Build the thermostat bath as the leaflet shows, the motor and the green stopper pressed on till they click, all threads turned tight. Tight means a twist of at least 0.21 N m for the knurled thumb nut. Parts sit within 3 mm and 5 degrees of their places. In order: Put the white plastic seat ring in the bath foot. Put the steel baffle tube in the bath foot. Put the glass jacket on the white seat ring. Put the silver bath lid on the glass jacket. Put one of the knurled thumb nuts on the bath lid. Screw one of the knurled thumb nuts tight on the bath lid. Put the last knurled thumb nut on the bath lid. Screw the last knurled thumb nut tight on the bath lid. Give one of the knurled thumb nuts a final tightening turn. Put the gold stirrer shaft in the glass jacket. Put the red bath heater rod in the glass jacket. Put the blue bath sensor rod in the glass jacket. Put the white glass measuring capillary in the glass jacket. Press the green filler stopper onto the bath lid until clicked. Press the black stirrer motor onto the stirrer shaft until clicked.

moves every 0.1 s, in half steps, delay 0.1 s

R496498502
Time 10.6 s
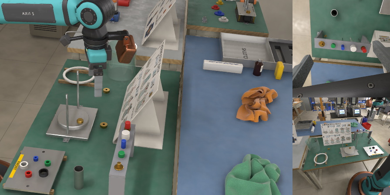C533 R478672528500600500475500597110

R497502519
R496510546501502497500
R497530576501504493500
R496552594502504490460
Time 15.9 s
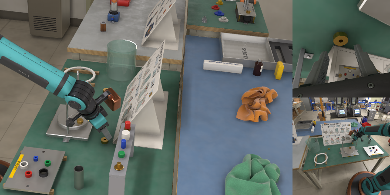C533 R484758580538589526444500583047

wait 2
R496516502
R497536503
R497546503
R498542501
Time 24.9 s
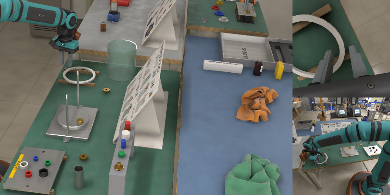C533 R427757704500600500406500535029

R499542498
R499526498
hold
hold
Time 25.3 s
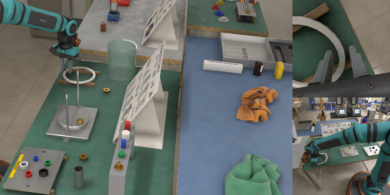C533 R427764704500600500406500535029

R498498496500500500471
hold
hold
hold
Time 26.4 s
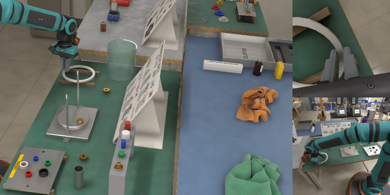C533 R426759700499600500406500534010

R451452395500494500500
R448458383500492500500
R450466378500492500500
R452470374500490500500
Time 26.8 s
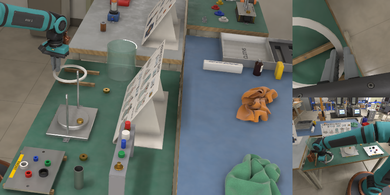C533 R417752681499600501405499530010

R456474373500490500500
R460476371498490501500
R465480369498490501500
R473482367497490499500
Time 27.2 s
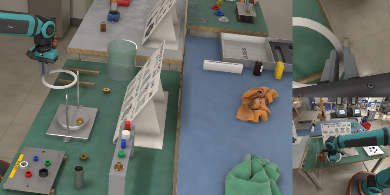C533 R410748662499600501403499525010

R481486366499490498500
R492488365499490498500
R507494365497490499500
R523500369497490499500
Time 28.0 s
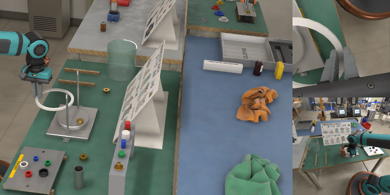C533 R416748617499600501401498512010

R598522458497494499500
R583520476
R553512487
hold
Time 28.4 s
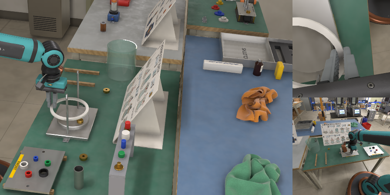C533 R431752611498600500401498510010

R508498499
hold
hold
R500520500499500498500
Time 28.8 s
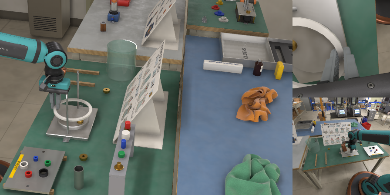C533 R432752610499600500400499510010

R497540499
R497542499499500503500
R498528501499500507500
R500516500501500513500
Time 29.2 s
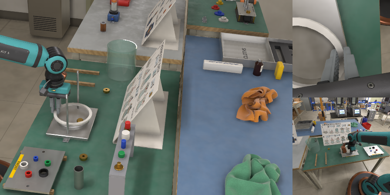C533 R432758610498600499400498510010

R500510500502500514500
R499506498501500513500
R499504498500500509500
R499502498
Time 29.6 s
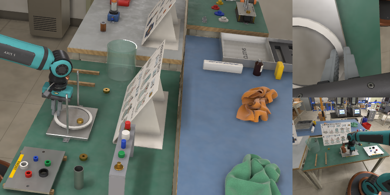C533 R432760611490600500401490510010

hold
hold
R497500499500500500510
R497500499500500500509
hold
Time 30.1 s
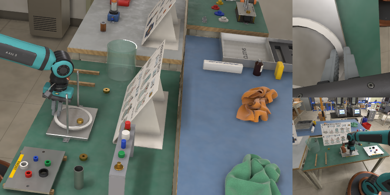C533 R432760611489599500401489510016

hold
R500492500
R500476500
R500454500500502500500
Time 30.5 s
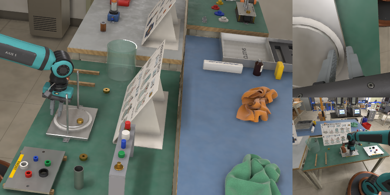C533 R432760610489599500401489510019

R497434499500506500500
R488416497502514499500
R475398494504524498500
R462390484505534496533
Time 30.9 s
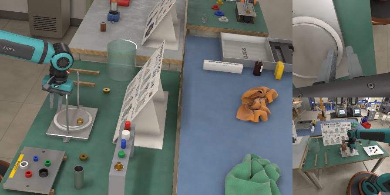C533 R431750610489599501402489513019

R451392469505542496500
R447410449505546496500
R447432432505546496500
R452458418505546496500
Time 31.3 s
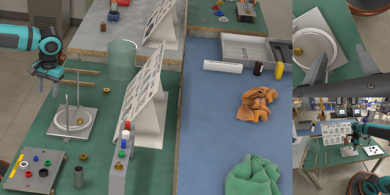C533 R424732606492600506407491535052

R458478411504546494500
R471492406504546494500
R485502404502546495500
R503508404502546495500
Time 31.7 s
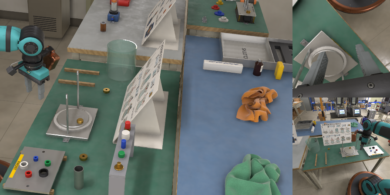C533 R416726591498599511420492560052

R519512406499546494500
R534512410499546494500
R547512415499546492500
R558512419499546492500
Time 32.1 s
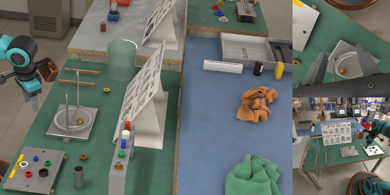C533 R418728575505599513440493580052

R567514424499546492500
R570514427497546493500
R573514428497546493500
R576514429497546493500
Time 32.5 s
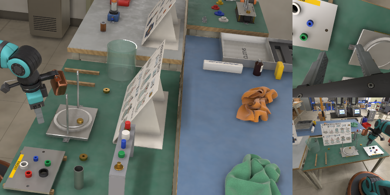C533 R430730560513599510468495595052

R580514429497546493500
R582514428497546493500
R584514427497546493500
R586516422497546493500
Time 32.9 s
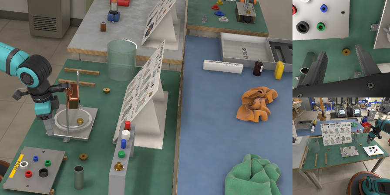C533 R442732548518598505492497600052

R588518417494546492500
R588522412494544492500
R585526407495542494500
R573532413496536495500
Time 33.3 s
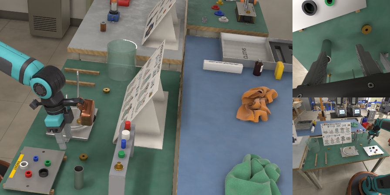C533 R456735534523597497520499598052

R551538429496528495500
R530532454494518496500
R512520477497510497500
hold
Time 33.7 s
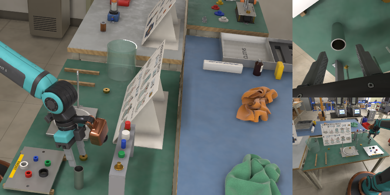C533 R467742520524597490539500592052

hold
hold
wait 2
R499498503
hold
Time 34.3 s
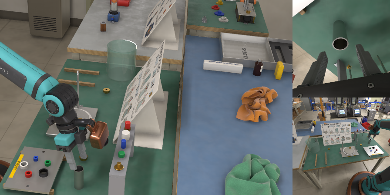C533 R467742520524597489540500592052

hold
hold
R498518501
R497538499
R499552498
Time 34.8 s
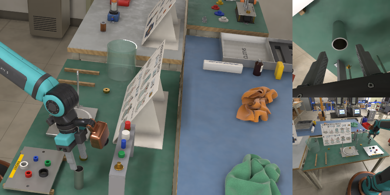C533 R467743520524597489540500592052

R499548498
R498532501
hold
hold
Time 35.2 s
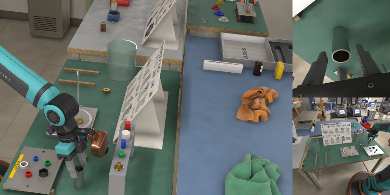C533 R467752520524597490540500592052

R498498501500500500468
hold
hold
hold
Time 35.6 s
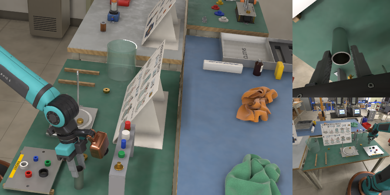C533 R467752520524597490540500592031

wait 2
R496480511500498500500
R495462522500494500500
R492442552500484500500
R487434578500474500500
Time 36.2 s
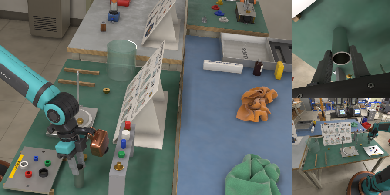C533 R467750521524597490539500592031

R486428601500466500500
R484428610502460499500
R485434612502456499500
R484440610502454499500
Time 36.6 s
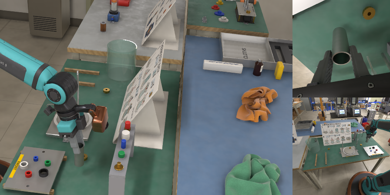C533 R465738537525597494521501598031

R484444610502454499500
R483450608502454499500
R483456608502454499500
R484462610503454501500
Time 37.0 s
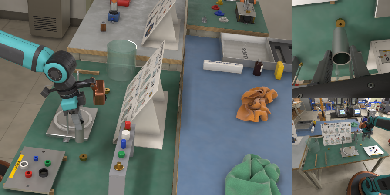C533 R463729556526597501493501600031

R483470613503454501500
R483478617503454501500
R481494623502454499500
R481514623502454499500
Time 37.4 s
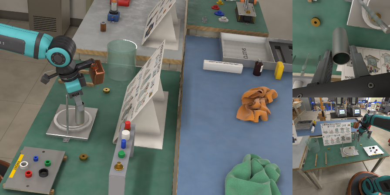C533 R461723576524597508466501594031

R481540614503458501500
R483562600503462501500
R486568572503472501500
R490558546502480499500
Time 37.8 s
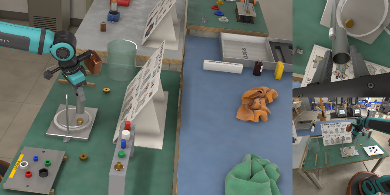C533 R458731598521597514441501581031

R493536523502488499500
hold
hold
hold
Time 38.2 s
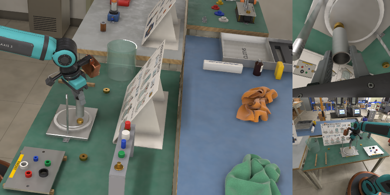C533 R457737602520597517435500576031

hold
R500510500
R502522499499502503500
R502530499
R500530500
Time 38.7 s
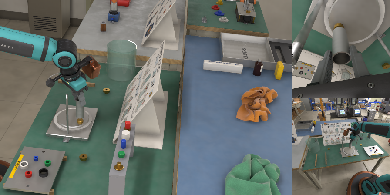C533 R458739602520597516436500577031

R497528499
R497524499
R497516499
hold
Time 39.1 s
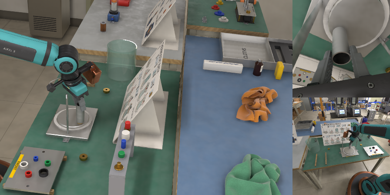C533 R458745602519597516436500577031

hold
hold
R500502500498500501513
hold
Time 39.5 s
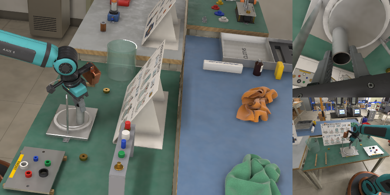C533 R458745602520597516436500577035

hold
hold
R497494499
R497482499
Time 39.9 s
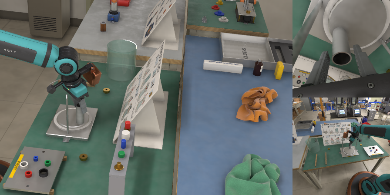C533 R458746602519597516436500577044

R498464501
R499444503
R499428507
R502412523502498499500
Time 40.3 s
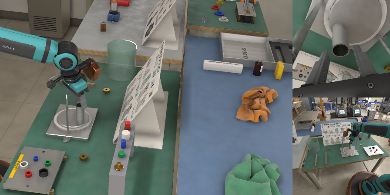C533 R458739602519597516436500577044

R506402543502498499480
R511404568502498499500
R513414588502496499500
R516428605
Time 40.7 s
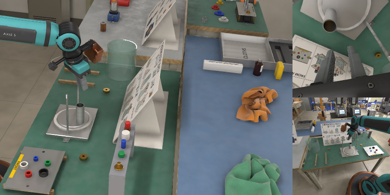C533 R459723611520597516435500576024

R516440613503496497500
R516454620
R517464622504496498500
R519472625504496498500
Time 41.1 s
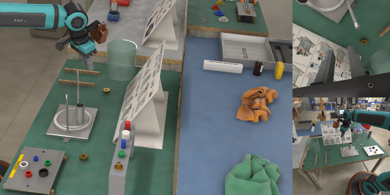C533 R464712633521596517434501575024

R520478627504496498500
R518484628505496498500
R518488628
R520492627504496498500
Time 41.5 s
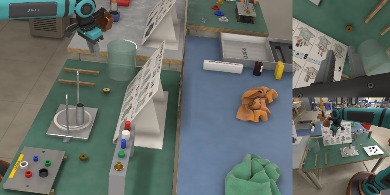C533 R467709653521596519432500573024

R521496629503496497500
R521502629503496497500
R520504627505496498500
R519508625
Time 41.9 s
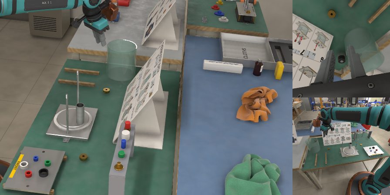C533 R472709678522595521430501572024

R519512625504496498500
R519516625503496497500
R519520625
R518524623504498498500
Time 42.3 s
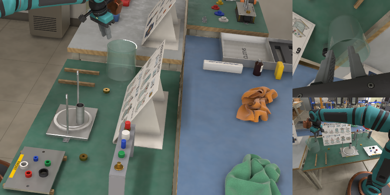C533 R476712701523595522429501570024

R519530621504498498500
R518538614504496498500
R516544605
R511546578504498498500
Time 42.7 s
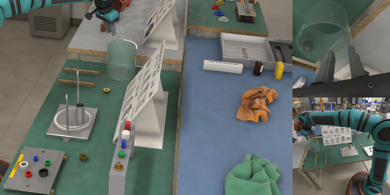C533 R480717719523594524428500569024

R507544550
R504528523
hold
hold
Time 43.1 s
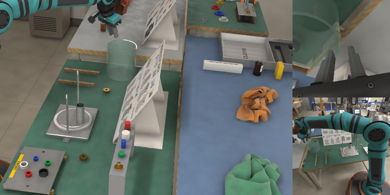C533 R481725728524594525428500569024

hold
hold
hold
R498496496
R498494495
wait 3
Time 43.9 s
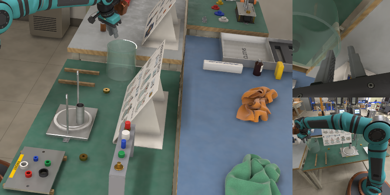C533 R481725728524594525428500569024

R499518498
R499538498502498499500
R499552498
R499554498
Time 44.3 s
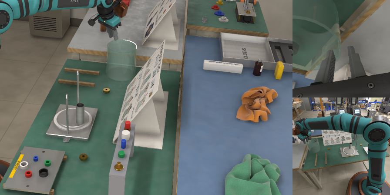C533 R481729728524594525427500569024

R498552496
R498554496
R499550498
R499544498
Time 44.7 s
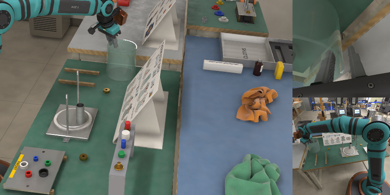C533 R481739728524594526427500568024

R499528498
hold
hold
R499496498500500500476
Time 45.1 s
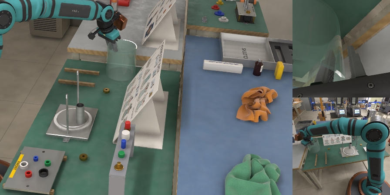C533 R481744728524594526427500568024

hold
hold
hold
hold
hold
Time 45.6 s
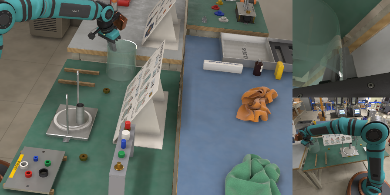C533 R481744728524594526427500568007

R496474491500502500500
R492450482
R488416464499506498500
R483392446498508496500
R478384431498510496500
